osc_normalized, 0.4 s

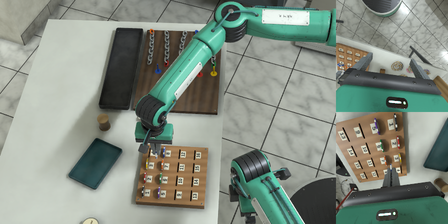R 724 -77 87, 0 0 -100, 99 -17 0, 2. L 495 217 219, 0 0 -100, 0 100 0, 110. Camera 665 837 1476, 1 -61 -79, -100 6 -6

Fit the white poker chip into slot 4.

[0.146, -0.212, -0.110, 0.000, 0.000, 0.000, 1.00, 0.000, 0.000, 0.000, 0.000, 0.000, 0.000, -1.00]
